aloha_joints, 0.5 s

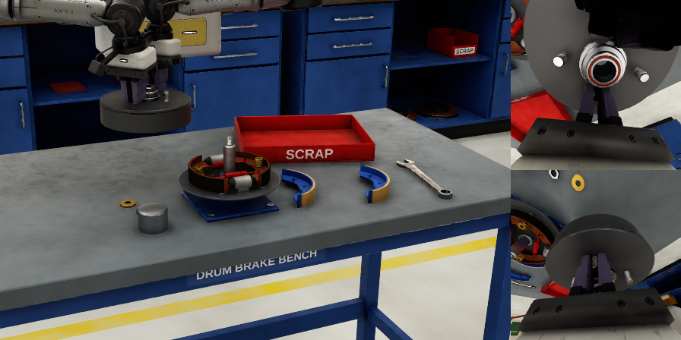R joints 106 48 -104 115 105 -81 -70, 452 -196 212, -9 9 -99, -72 -70 0, 11. L joints 100 1 -94 103 93 -80 57, 389 -130 211, 9 -9 -99, -71 -70 0, 11. Torso joints 309. Base. Camera 2049 -641 682, -85 39 -36, 41 91 1
[1.749, 0.014, -1.638, 1.799, 1.622, -1.403, 0.996, 0.12, 1.849, 0.840, -1.815, 2.008, 1.841, -1.416, -1.218, 0.12, 0.309, 0.000, 0.000, 0.000]

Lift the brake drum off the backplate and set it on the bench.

[1.645, -0.053, -1.734, 1.789, 1.448, -1.308, 1.082, 0.00, 1.719, 0.890, -1.861, 2.094, 1.728, -1.307, -1.200, 0.00, 0.310, 0.000, 0.000, 0.000]
